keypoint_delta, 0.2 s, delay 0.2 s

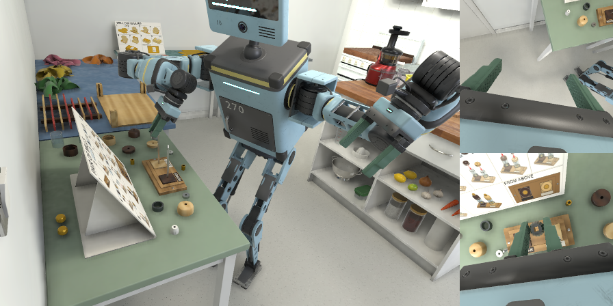R -220 493 985, -45 86 -22, -47 -2 88, 24. L 302 290 561, -51 86 -3, -6 0 100, 110. Base. Camera 678, 5 49 87, 99 -11 0

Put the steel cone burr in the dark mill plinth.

R568494466486499527511500486 L500499500500501500500501500 B500500500
